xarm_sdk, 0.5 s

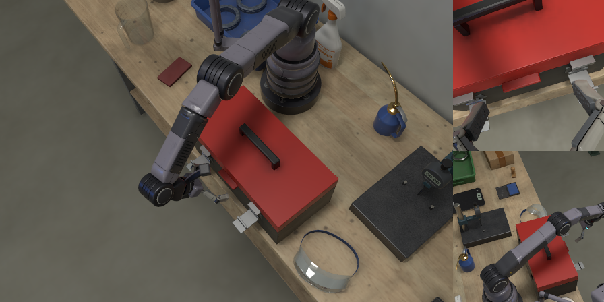R 450 -172 208, -45 53 -72, 75 66 1, 92. Camera 841 -11 1166, -45 -14 -89, -13 99 -9
arm.set_servo_cartesian([449.7, -172.3, 207.8, 178.9, -43.8, 131.9])
arm.set_gripper_position(850)

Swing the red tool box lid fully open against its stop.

arm.set_servo_cartesian([444.9, -186.0, 171.2, 179.8, -45.1, 135.4])
